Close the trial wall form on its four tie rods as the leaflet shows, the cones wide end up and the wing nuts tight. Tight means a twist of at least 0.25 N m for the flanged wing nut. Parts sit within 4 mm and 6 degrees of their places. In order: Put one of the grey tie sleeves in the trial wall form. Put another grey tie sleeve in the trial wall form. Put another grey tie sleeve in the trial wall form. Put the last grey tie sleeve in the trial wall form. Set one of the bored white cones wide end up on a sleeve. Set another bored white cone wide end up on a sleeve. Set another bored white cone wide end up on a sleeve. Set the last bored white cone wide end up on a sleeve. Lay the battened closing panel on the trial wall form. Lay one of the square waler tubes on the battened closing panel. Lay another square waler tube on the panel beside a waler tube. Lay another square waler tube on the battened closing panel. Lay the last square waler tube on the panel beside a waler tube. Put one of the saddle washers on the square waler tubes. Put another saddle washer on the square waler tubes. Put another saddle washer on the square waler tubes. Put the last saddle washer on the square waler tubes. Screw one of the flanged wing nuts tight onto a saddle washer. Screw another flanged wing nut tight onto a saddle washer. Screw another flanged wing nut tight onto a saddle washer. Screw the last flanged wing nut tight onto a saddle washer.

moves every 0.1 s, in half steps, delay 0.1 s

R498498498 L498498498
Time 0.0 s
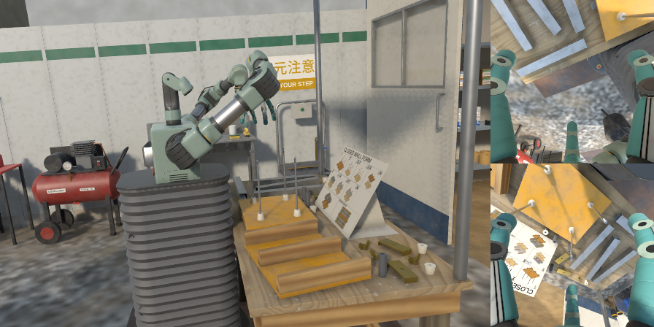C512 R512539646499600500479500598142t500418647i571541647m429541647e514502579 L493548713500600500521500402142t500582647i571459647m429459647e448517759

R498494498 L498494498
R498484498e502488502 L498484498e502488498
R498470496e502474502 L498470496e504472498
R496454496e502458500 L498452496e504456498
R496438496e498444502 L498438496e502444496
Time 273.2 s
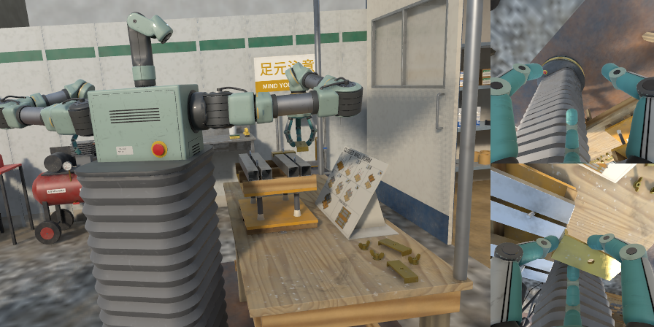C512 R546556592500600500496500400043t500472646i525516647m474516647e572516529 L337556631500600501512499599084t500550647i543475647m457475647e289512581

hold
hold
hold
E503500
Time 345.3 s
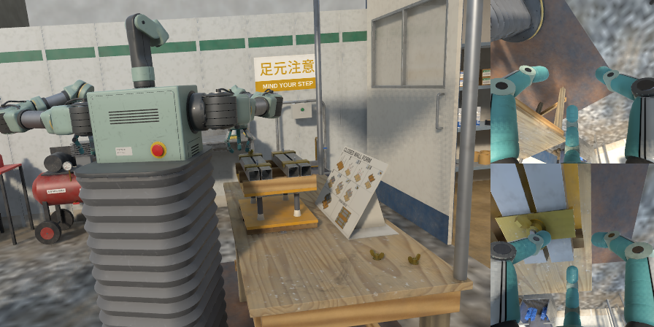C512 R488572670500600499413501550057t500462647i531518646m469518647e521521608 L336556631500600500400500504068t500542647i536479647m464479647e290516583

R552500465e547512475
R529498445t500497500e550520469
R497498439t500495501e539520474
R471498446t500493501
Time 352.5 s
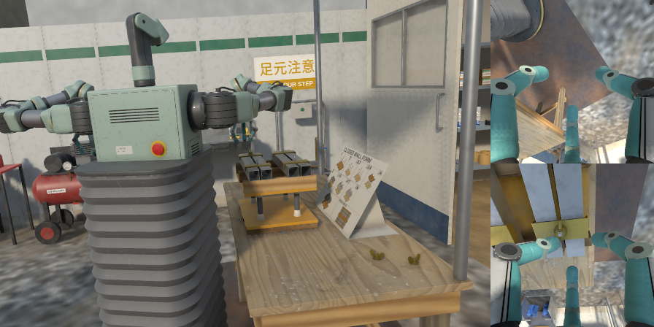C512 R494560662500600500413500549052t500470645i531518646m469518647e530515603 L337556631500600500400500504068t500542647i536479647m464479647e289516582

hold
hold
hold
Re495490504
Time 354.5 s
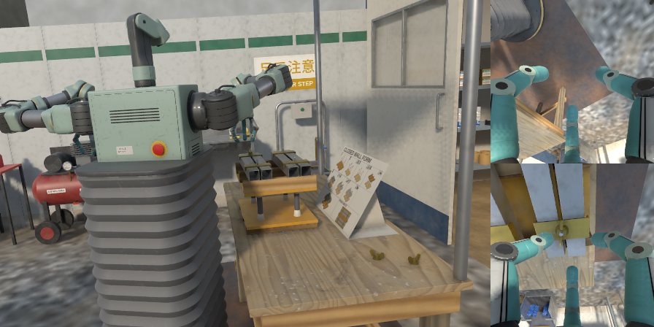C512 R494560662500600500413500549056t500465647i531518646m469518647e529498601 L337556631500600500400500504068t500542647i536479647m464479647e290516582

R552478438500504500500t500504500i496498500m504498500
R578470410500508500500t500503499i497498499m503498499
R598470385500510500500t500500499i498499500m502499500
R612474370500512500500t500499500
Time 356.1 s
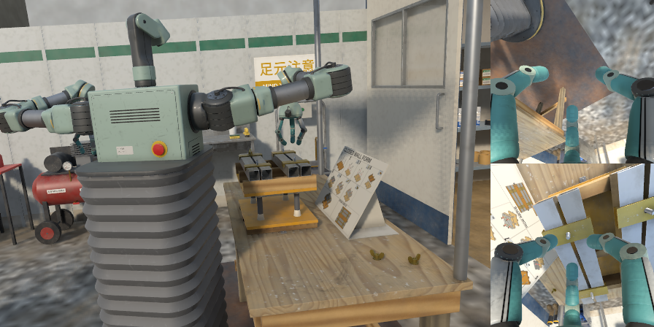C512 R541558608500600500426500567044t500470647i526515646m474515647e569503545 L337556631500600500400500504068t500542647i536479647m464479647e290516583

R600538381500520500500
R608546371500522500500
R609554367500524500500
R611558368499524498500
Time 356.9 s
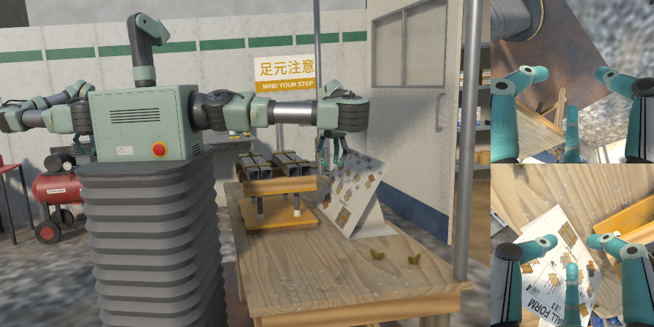C512 R574574571499600501443499582044t500470647i526515646m474515647e569525503 L337556631500600500400500504068t500542647i536479647m464479647e290516583

R593578387499520498500
R594584386500520500500e465540432
R596594384500520500500e464544441
R596600384500520500500e468546454
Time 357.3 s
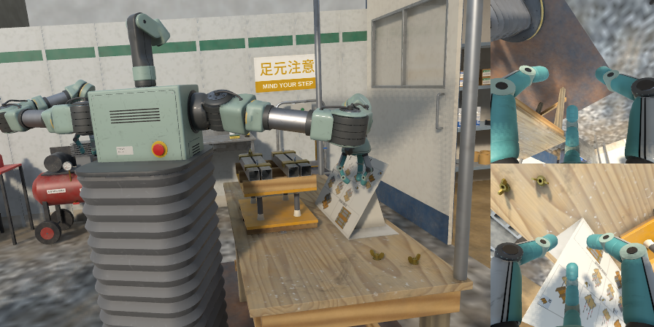C512 R589587553499600500453499588044t500470647i526515646m474515647e563532490 L337556631500600500400500504068t500542647i536479647m464479647e290516583

R594606389499520498500e472544468
R592612390499520498500e479544482
R588616394499518498500e483548496
R583622398499516498500
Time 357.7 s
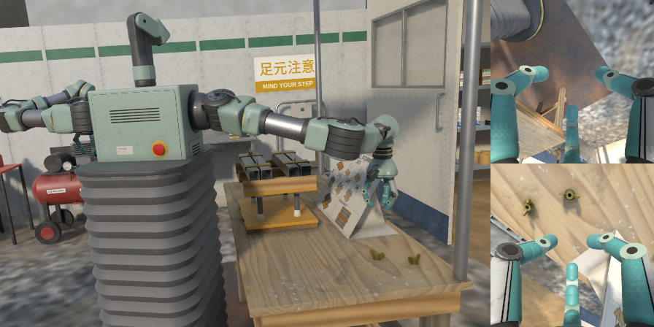C512 R604604536499600500462499593044t500470647i526515646m474515647e558539484 L337556631500600500400500504068t500542647i536479647m464479647e290516583

R576622407500514497500
R568616417500512497500
R553596433500510497500
R537570451
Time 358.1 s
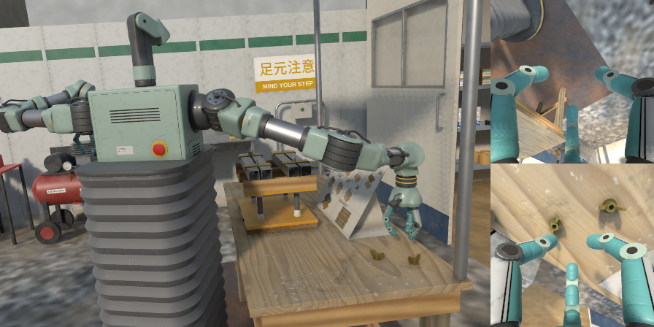C512 R616623522499600500469499595044t500470647i526515646m474515647e557546486 L337556631500600500400500504068t500542647i536479647m464479647e290516583

R520538472
R509516486
hold
hold
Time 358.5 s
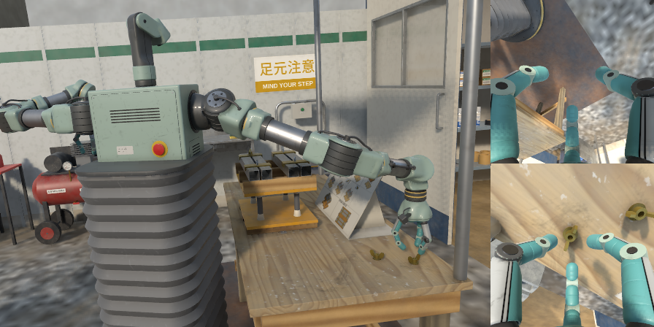C512 R619630517500600500471500596044t500470647i526515646m474515647e558550490 L337556631500600500400500504068t500542647i536479647m464479647e290516583

hold
R499498498
hold
R497504497500492500500
R498512494500484500500
R498526494500480500500
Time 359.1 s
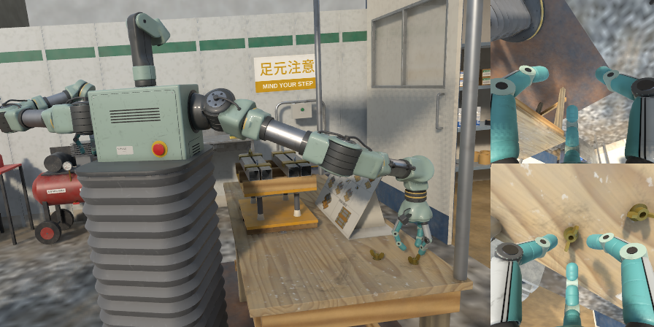C512 R619630517500600500470500595044t500470647i526515646m474515647e558550491 L337556631500600500400500504068t500542647i536479647m464479647e290516583

R498540494500484500500
R499544496500490500500e494536524
R499540498t500505499i497498500m504498500e493536525
R499526498t500506499i496498500
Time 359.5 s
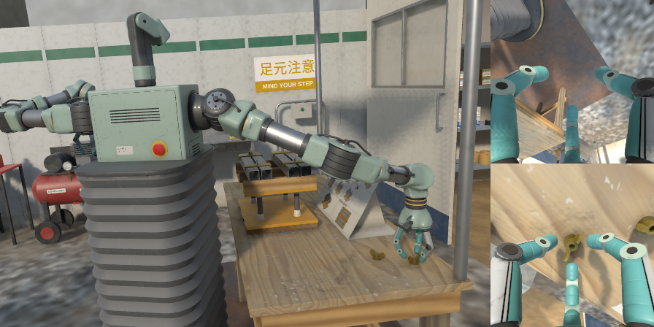C512 R619636517500600500462500592043t500470647i526515646m474515647e558553493 L337556631500600500400500504068t500542647i536479647m464479647e290516583

Rt500506500i496498500m504498500
Rt500504500i496498500m504498500
Rt500504500i496498500m504498500
Rt500505500i496498500m504498500
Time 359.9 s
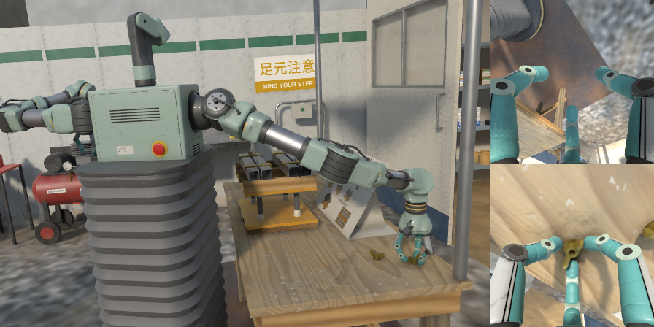C512 R619639517500600500461500592031t500477647i521512646m479512647e557556495 L337556631500600500400500504068t500542647i536479647m464479647e290516583

Rt500505500i496498500m504497500
Rt500505500i496497500m504497500
Rt500505500i496497500m504497500
Rt500505500i496497500m505498500
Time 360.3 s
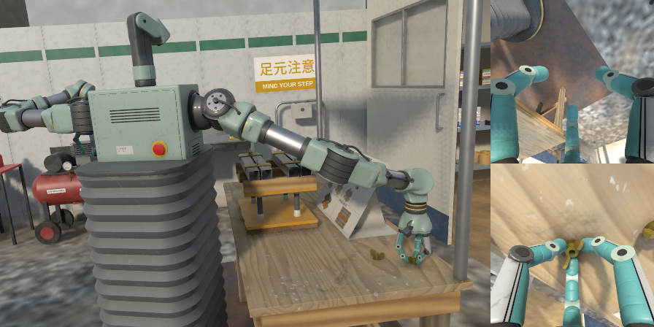C512 R619639517500600500461500592020t500483647i516509647m484509647e557557495 L337556631500600500400500504068t500542647i536479647m464479647e290516583

Rt500499500i496497500m505497500
Rt500499500i495497500m500500499
Rt500504499i497498499m502498499
Rt500510496i494496496m507496496
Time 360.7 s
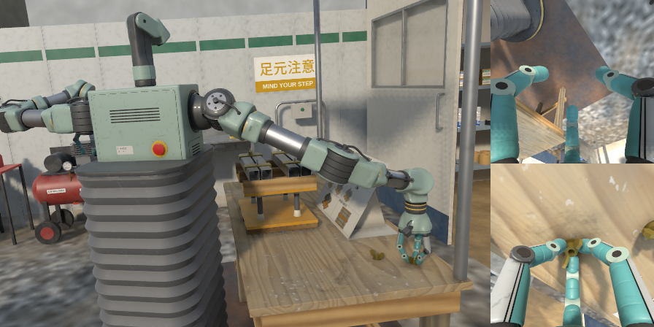C512 R619639517500600500461500592016t500483647i513507647m487508647e557556495 L337556631500600500400500504068t500542647i536479647m464479647e290516583

Rt500513494i490494493m512492493
Rt500513494i489492492m514491492
Rm512490492
hold
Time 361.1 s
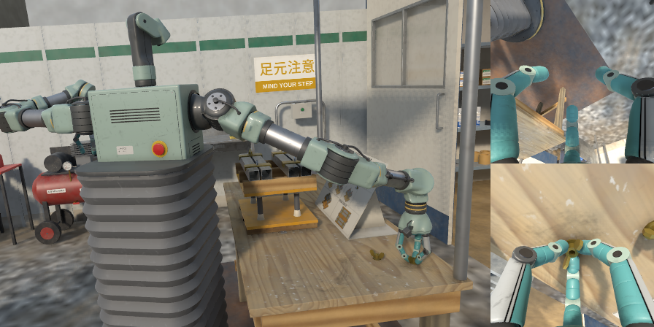C512 R619639517500600500461500592012t500486646i512508646m489508646e557557495 L337556631500600500400500504068t500542647i536479647m464479647e290516583

Rt500511495m512490493
hold
hold
hold
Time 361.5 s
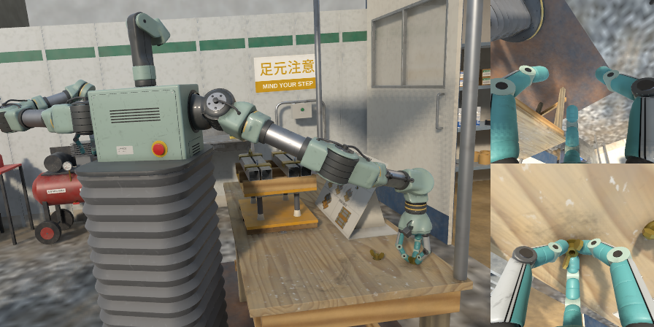C512 R619639517500600500461500592012t500486647i512508646m489508646e557557495 L337556631500600500400500504068t500542647i536479647m464479647e290516583

hold
R496496501
hold
Ri489491493m511489492
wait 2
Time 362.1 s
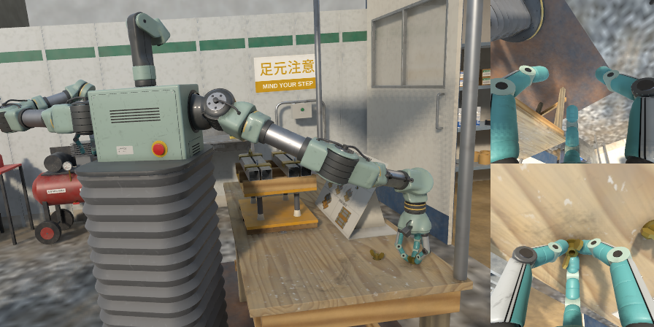C512 R619639517500600500461500592012t500486647i512508646m489507646e557557495 L337556631500600500400500504068t500542647i536479647m464479647e290516583

R496480501500498500500
R494458505500494500500
R483420520500482500500
R469388535502468499500e501438443
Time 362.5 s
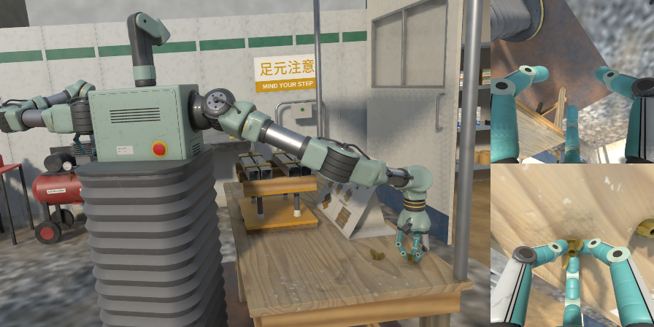C512 R619636517500600500460500592012t500486647i512508646m489507646e557555493 L337556631500600500400500504068t500542647i536479647m464479647e290516583

R449366558502452499500e501428441
R434358576502438499500t500512494i490491494m510489493e503428452
R423362591500426500500e509428471
R415370601500420500500e516428488
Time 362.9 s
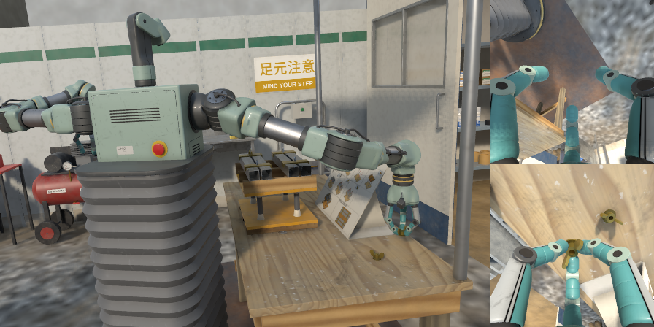C512 R612617526501600500438500579012t500486647i512508646m489507646e557545484 L337556631500600500400500504068t500542647i536479647m464479647e290516583

R411378607500414500500e521434506
R406384614501408502500e524440519
R404392616501406502500e530446537
R403398614501406502500e533448550
